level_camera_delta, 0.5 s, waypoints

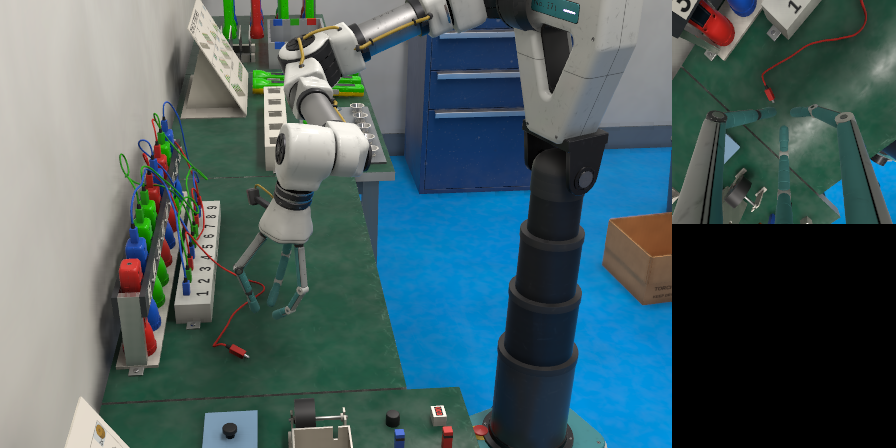R -113 767 1201, -22 97 4, 93 19 31, 25, tips 0 -20 198, 15 9 198, -17 10 198. Base. Camera 863, 0 45 89, 100 0 0

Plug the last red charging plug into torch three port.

R514516494533451553502t500500502i503502502m499500502 B500500500
